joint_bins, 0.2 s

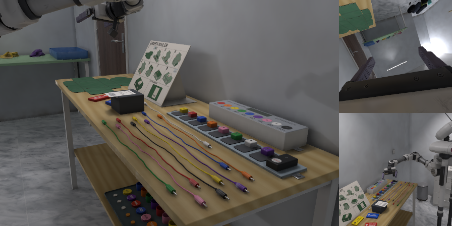R joints 22 105 -91 110 -4 41 -71, 500 427 366, -58 76 -28, -81 -56 15, 110. Torso joints 682. Base. Camera 536 -773 368, 20 93 -30, 98 -21 0

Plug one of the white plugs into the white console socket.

142 123 104 125 171 80 117 255 129 128 128 128
